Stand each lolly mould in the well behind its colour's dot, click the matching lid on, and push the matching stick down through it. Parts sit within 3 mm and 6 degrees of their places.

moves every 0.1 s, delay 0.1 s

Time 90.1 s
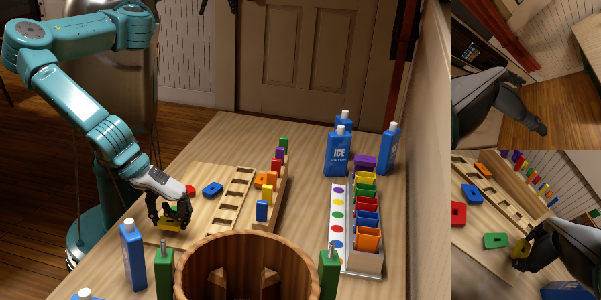C529 R474642437500600500597500476027t515517624i516574625m506543569e399561477 L493579655500600500402500481096t515512623i521394624m504394625e463560718

R540468510t502525495m500500497e526470492
R544471511
R546474512m500500497
R547476513
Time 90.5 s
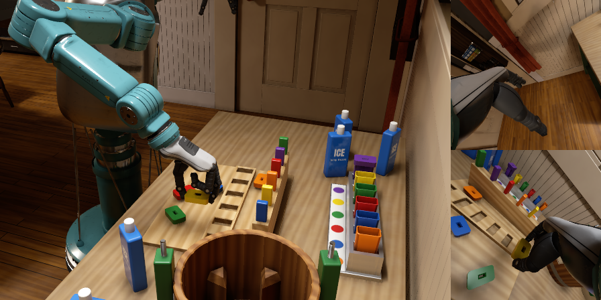C529 R490628441499600500597500476027t515517624i515574625m506543566e410548474 L493579655500600500402500481096t515512623i521394624m504394625e464560718

R547478512
R547479512m500501499
R548481512
R549482512
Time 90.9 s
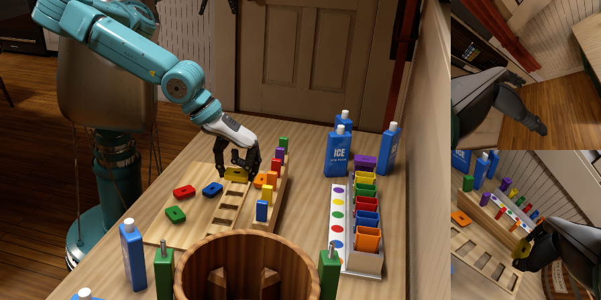C529 R510618446499600500597501476027t515517624i515574625m506544564e424541471 L493579655500600500402500481096t515512623i521394624m504394625e464560718

R550483512
R550484512
R550486512
R551488513
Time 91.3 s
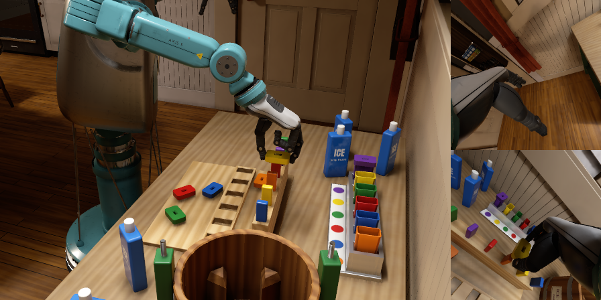C529 R532611451499600500597501476028t515517624i515574625m506544563e440544468 L493579655500600500402500481096t515512623i521394624m504394625e464560718

R552490514499499499500
R551493513
R549497511
R547502510500501499500e559570521
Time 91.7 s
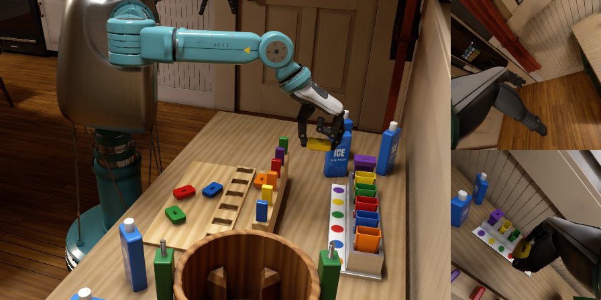C529 R554607457499600500597501477028t515517624i515574625m506544563e458560467 L493579655500600500402500481096t515512623i521394624m504394625e464560718

R549506512e559544531
R549509514
R541518513
R530522509
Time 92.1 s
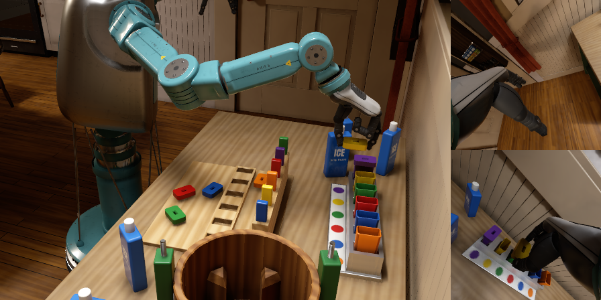C529 R574610462499600501597501476028t515517624i515574625m506544563e482582478 L493579655500600500402500481096t515512623i521394624m504394625e464560718

R516519503
R506512500
R502507499
R501504500
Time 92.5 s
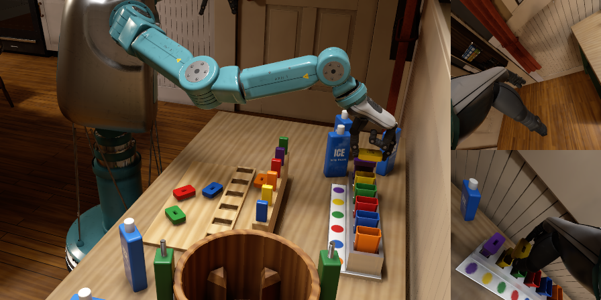C529 R582618465500600500597500476028t515517624i515574625m506544563e490584484 L493579655500600500402500481096t515512623i521394624m504394625e463560718

hold
hold
hold
hold
hold
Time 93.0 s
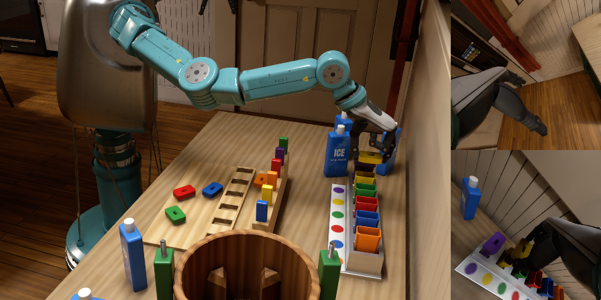C529 R582619465500600500597500477028t515517624i515574625m506544563e489585484 L493579655500600500402500481096t515512623i521394624m504394625e463560718

R499510500500499500500
R498520500500498500500
R498521500
R499516500
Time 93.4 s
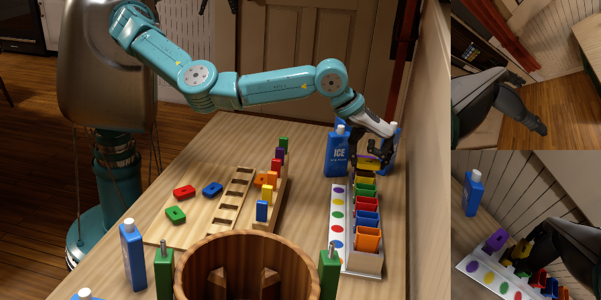C529 R581625465500600500598500478028t515517624i515574625m506544563e488587484 L493579655500600500402500481096t515512623i521394624m504394625e463560718

R500512500
R500510500
R500509500t501524495m500501499
R500510500
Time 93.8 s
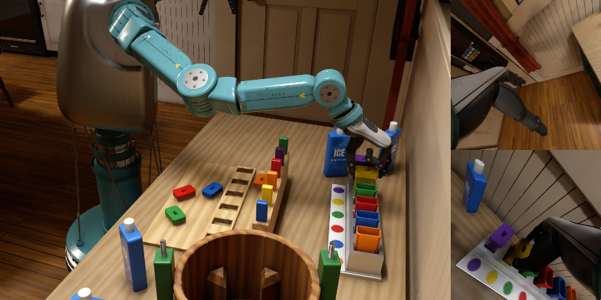C529 R581629465501600500598499478028t515517624i515574625m506544563e488589484 L493579655500600500402500481096t515512623i521394624m504394625e463560718

R500510500
hold
hold
R500501499
R500494499
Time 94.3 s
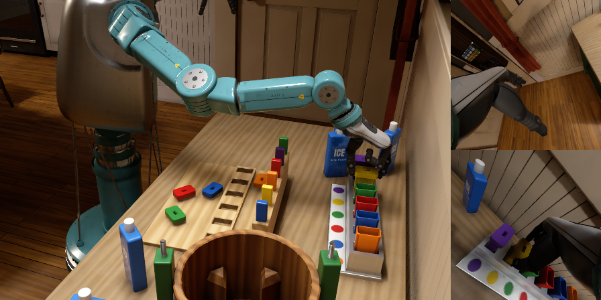C529 R581630465501600500598499478028t515517624i515574625m506545562e488589484 L493579656500600500402500481096t515512623i521394624m504394625e463560718

R500487500
R500483500
R500489500
R500497500
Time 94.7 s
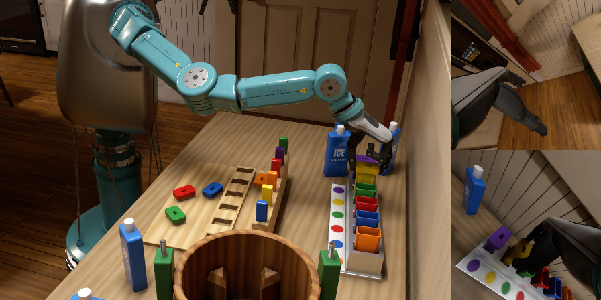C529 R581625465500600500598500478028t515517624i515574625m506545562e488587484 L493579655500600500402500481096t515512623i521394624m504394625e464560718

hold
hold
R500506500
R500513500
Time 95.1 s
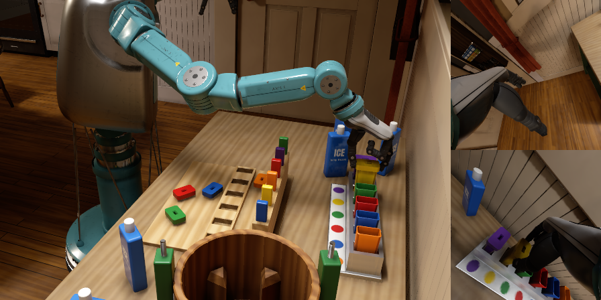C529 R581624465500600500598500478028t515517624i515574625m506545562e488587484 L493579655500600500402500481096t515512623i521394624m504394625e463560718

R500515500
R500511500
R500505500
hold
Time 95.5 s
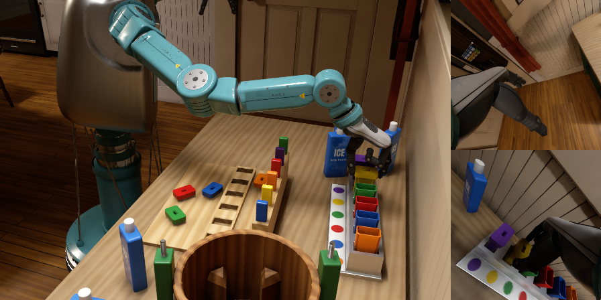C529 R581629465500600500598500478028t515517624i515574625m506545562e488589484 L493579655500600500402500481096t515512623i521394624m504394625e463560718

hold
R500501500t500519496i502482496
R500500500t500506499i501494499
Rt500499500i500501500
R500498500t500499500i500501500
R500489500t500498500i500501500
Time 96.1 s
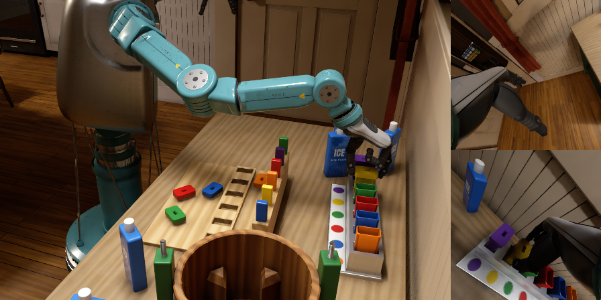C529 R581629465500600500598500478031t515515624i515576625m506545562e488589484 L493579655500600500402500481096t515512623i521394624m504394625e463560718

R498478500t500498500i500502500
R488469501500497500500t500495500i500506500m500499502
R476466501500494500500t500494500i500508500m500498506
R462472502501492500500t500496500i500506500m500498507
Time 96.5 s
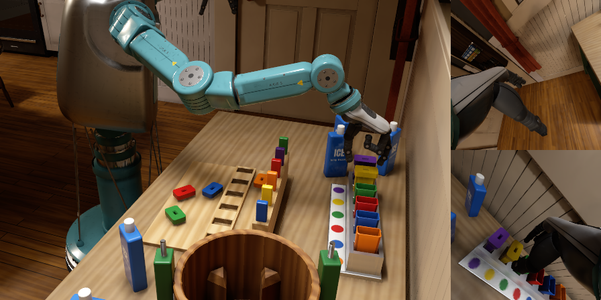C529 R578619465500600500598499481036t515512624i515580625m506545563e486586482 L493579655500600500402500481096t515512623i521394624m504394625e463560718

R453480503501490500500m500499507e447472465
R452488504500489501500m500500506e443445467
R454493506500489501500e450423479
R453499506501489501500t500501500m500501503e455422493
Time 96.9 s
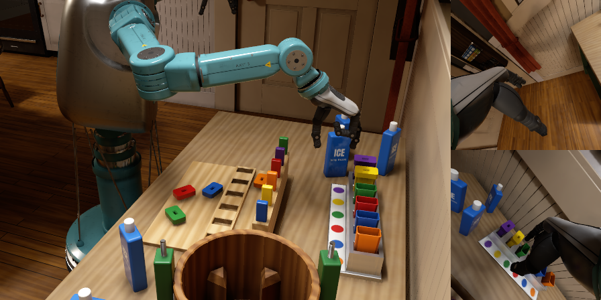C529 R559612466501600499600499495040t515509624i515584625m506543572e466573469 L493579655500600500402500481096t515512623i521394624m504394625e464560718

R449502506502488501500e458439501
R445505503502489501500m500500501
R444508502501489500500
R445510503501489500500
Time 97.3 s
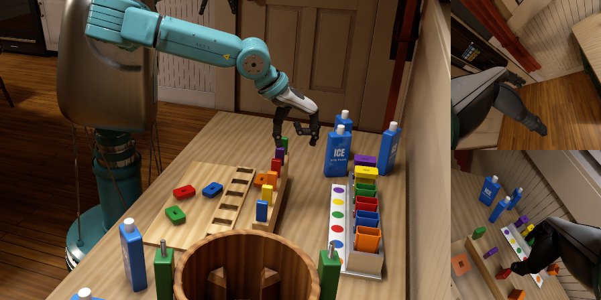C529 R537613468500600499599500512040t515509624i515584625m506544574e447546467 L493579655500600500402500481096t515512623i521394624m504394625e463560718

R446511504501488501500
R446513504501488501500
R446514504501488501500
R446515504500488501500
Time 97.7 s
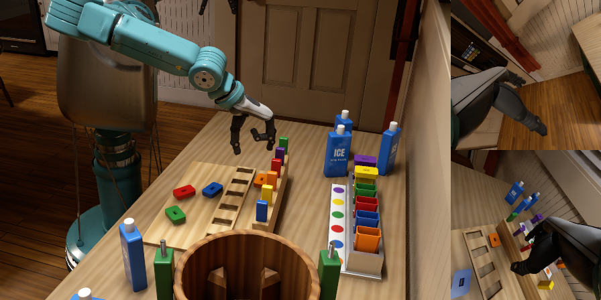C529 R514617470500600500596500529040t515509624i515584625m506543574e428543469 L493579655500600500402500481096t515512623i521394624m504394625e463560718

R447516504500488501500
R448519504501488501500
R449521504501489500500
R454525503500490500500
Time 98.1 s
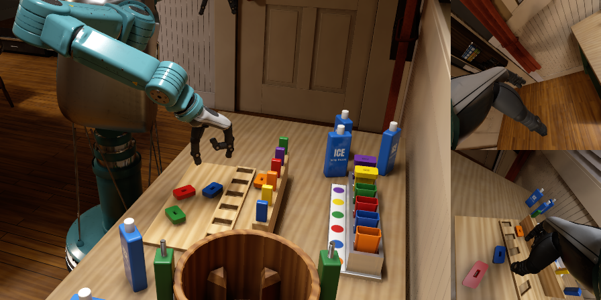C529 R492625472500600500589500545040t515509624i515584625m506543574e410548473 L493579655500600500402500481096t515512623i521394624m504394625e463560718

R463529503500492501500
R475529502500494501500
R488523500
R496514500
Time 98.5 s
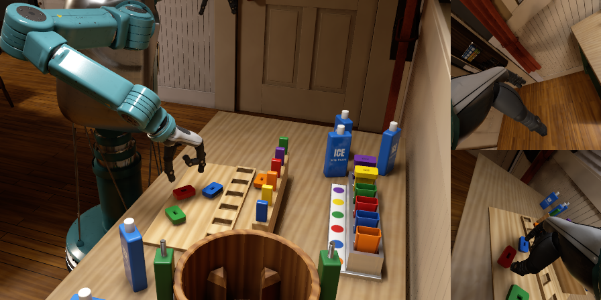C529 R478636473501600500584500554040t515509624i515584625m506543574e400555477 L493579655500600500402500481096t515512623i521394624m504394625e463560718

R500507500
R500504500
hold
hold
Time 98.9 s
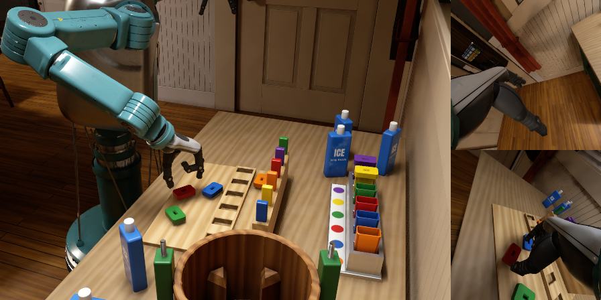C529 R478639473500600500584500554040t515509624i515584625m506543574e400557477 L493579655500600500402500481096t515512623i521394624m504394625e463560718

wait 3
R500511501e505501497
R499521502
R500523502
R500518501
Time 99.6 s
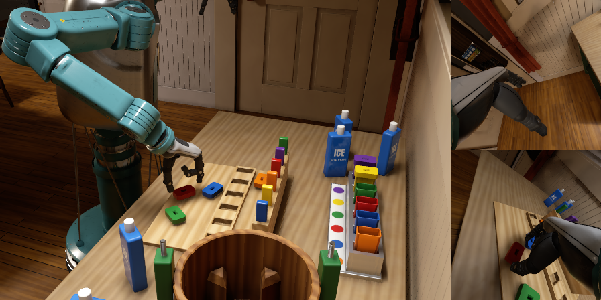C529 R477644473500600500584500554040t515509624i515584625m506543574e402558476 L493579655500600500402500481096t515512623i521394624m504394625e464560718

R500510500
R500503500
hold
hold
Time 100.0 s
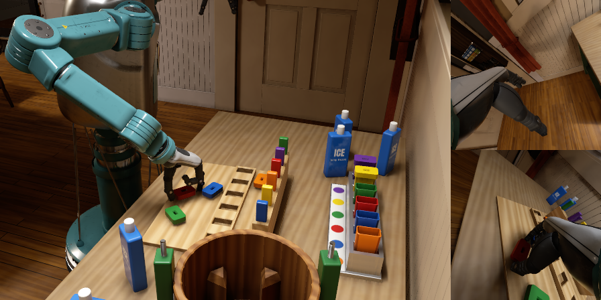C529 R477649473500600500584500554040t515509624i515584625m506543574e403561475 L493579655500600500402500481096t515512623i521394624m504394625e464560718

Rt500505500i500495500
hold
Ri501495500
Rt500504500i501495500
Ri500495500
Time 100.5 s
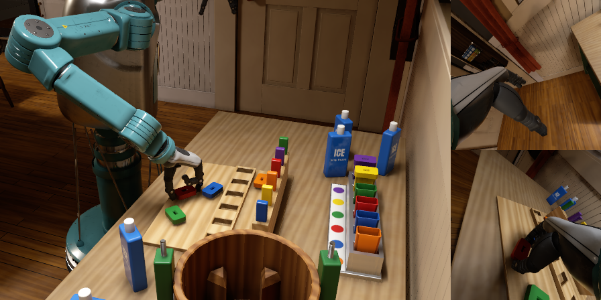C529 R477649473500600500584500554033t515514624i515579625m506543574e403561475 L493579655500600500402500481096t515512623i521394624m504394625e464560718

Rt500503500i500495500
Ri500497500
Rt501512498i501489498m500500498
Rt501521496i502481496m500500497
Rt502524495i503478495m500500497
R501494500t502524495i503476494m500500497
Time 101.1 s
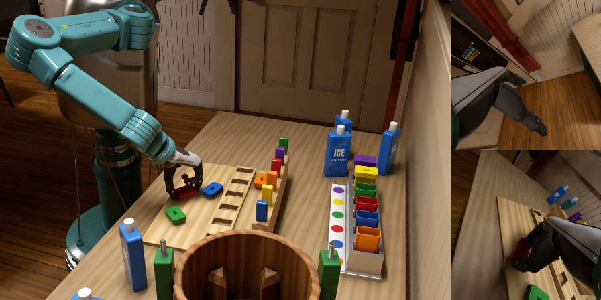C529 R477649473500600500584500554027t515517624i515575625m506543572e403561475 L493579655500600500402500481096t515512623i521394624m504394625e464560718

R503483500t502524495m500500497
R510472499500503500500m500500497
R521464498500506500500m500500497
R532462498500509500500
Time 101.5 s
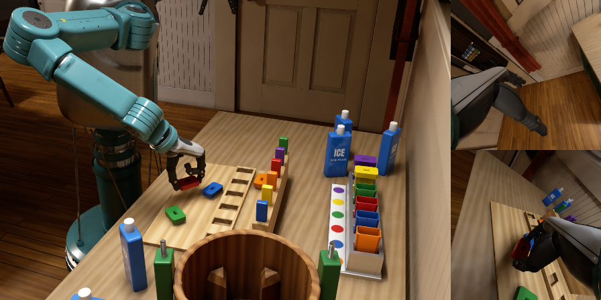C529 R480640473500600500586500551027t515517624i516575625m506544568e403557475 L493579655500600500402500481096t515512623i521394624m504394625e464560718

R539464497501511500500m500500497
R542467497501511500500
R544469496500512500500m500500497
R545470496500513499500
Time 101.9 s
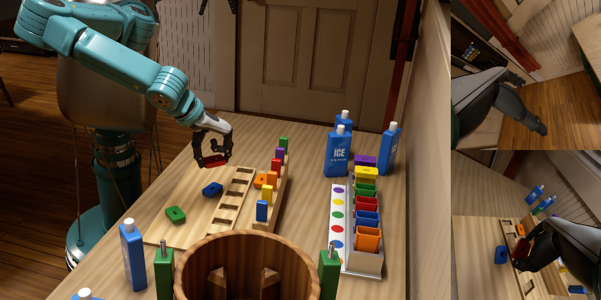C529 R497625472499600500593501538027t515517624i516575625m506544565e411548473 L493579655500600500402500481096t515512623i521394624m504394625e464560718

R546471496500513499500e535479497
R545473497500512499500m500501499
R542476497500511499500
R533481498500509499500
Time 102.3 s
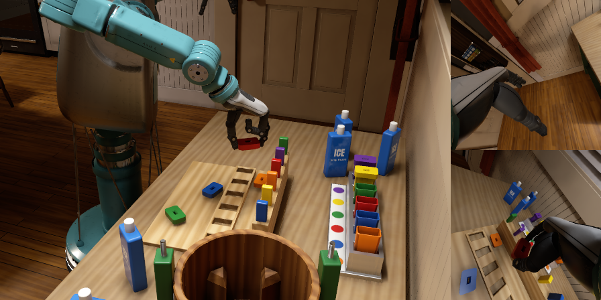C529 R517613470500600500598500520027t515517624i516575625m506544563e426539471 L493579655500600500402500481096t515512623i521394624m504394625e464560718

R522487498500506500500
R513492499499504500500
R506496499
R503498500500501499500
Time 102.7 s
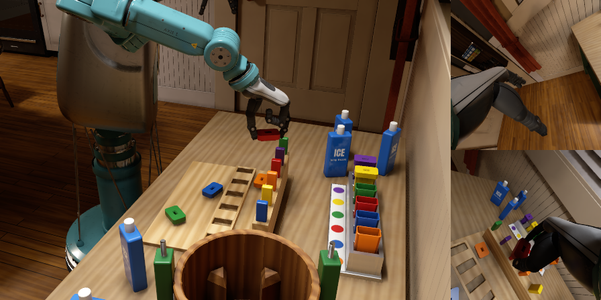C529 R525608470499600500599501512028t515517624i516575625m506545563e435536472 L493579655500600500402500481096t515512623i521394624m504394625e464560718

hold
R500500500
hold
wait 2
B498496501
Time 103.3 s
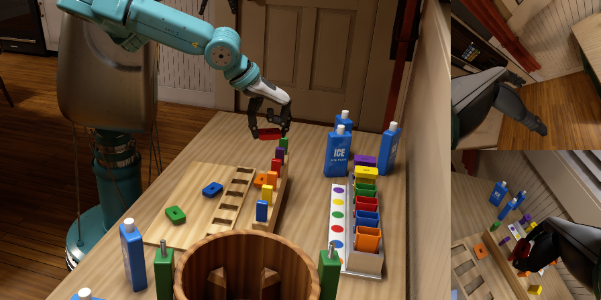C529 R526607470500600500599500511028t515517624i516575625m506545563e435536472 L493579655500600500402500481096t515512623i521394624m504394625e464560718

B493487505
B487475509
B481464513
B476455517
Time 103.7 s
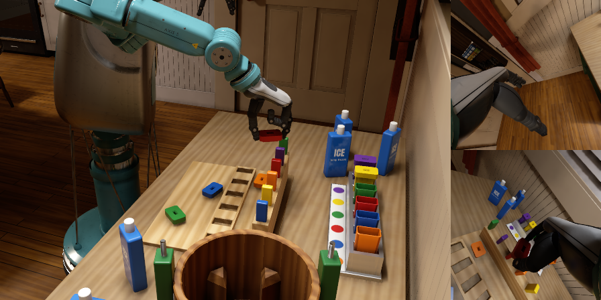C529 R526607466500600500599500512028t515517624i516575625m506545563e435536466 L491579651500600500402500479096t515512623i521394624m504394625e460560712

B473450519
B473449519
B475452517
B479459515
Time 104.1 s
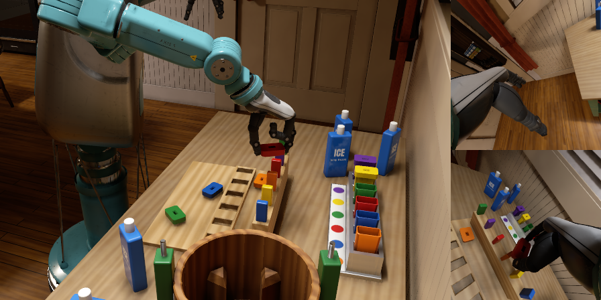C529 R526607449500600500598500518028t515517624i516575625m506545563e435536445 L480579632500600500403500474096t515512623i521394624m504394625e447560692

B484469512
B490481508
hold
hold
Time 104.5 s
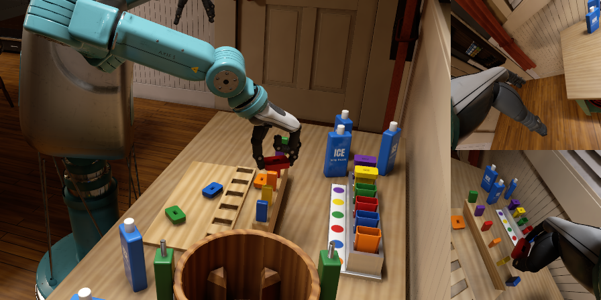C529 R527608438500600500598500522028t515517624i516575625m506545563e436536430 L474579619500600500405500470096t515512623i521394624m504394625e438560678

hold
hold
hold
hold
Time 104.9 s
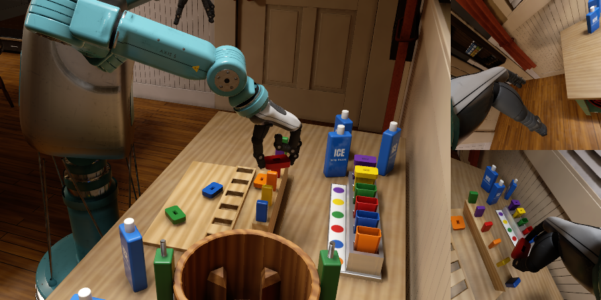C529 R527607438500600500598500522028t515517624i516575625m506545563e436536431 L475579620500600500405500470096t515512623i521394624m504394625e439560678

hold
hold
R502500500
R512499500500503500500
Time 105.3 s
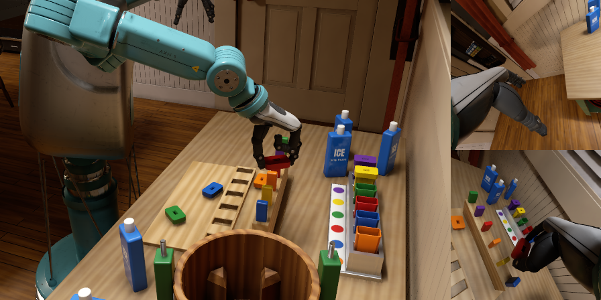C529 R527607438500600500598500522028t515517624i516575625m506545563e436536431 L475579620500600500405500470096t515512623i521394624m504394625e438560678

R524498501500507500500
R538497501500510500500
R549496501500513500500
R553498501500514500500e548503510
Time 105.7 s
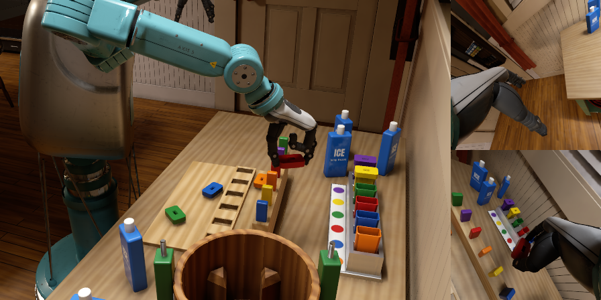C529 R537607438500600500599500513028t515517624i516575625m506545563e445535431 L474579620500600500405500470096t515512623i521394624m504394625e438560678

R553500502499514499500
R549504502499513499500e543512512
R546507501500512499500e540519511
R542512500500512499500e539515516
